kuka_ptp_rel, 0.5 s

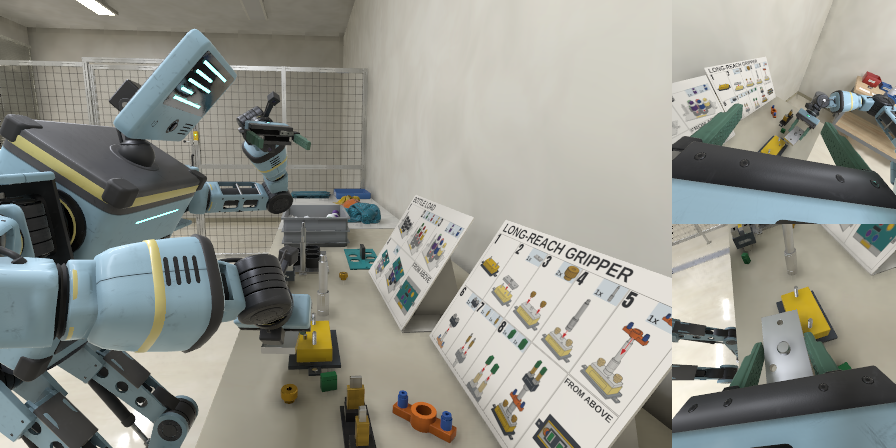R joints 129 61 -106 106 -43 51 -69, 494 -176 98, -3 77 -64, 100 4 0, 55. L joints 111 44 -27 132 -99 73 -146, 440 104 420, 57 -77 -28, -80 -60 3, 110. Torso joints 323. Base. Camera 632 -780 407, -8 98 -20, 100 8 1

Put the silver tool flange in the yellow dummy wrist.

R: PTP_REL {A1 -1.73, A2 -1.82, A3 1.50, A4 -1.94, A5 0.93, A6 3.19, A7 -3.24}
R: GRIP(45.4)
L: PTP_REL {A1 -0.37, A2 0.12, A3 0.01, A4 0.17, A5 -0.10, A6 -0.16, A7 -0.04}
SET_torso({t1 1.6})
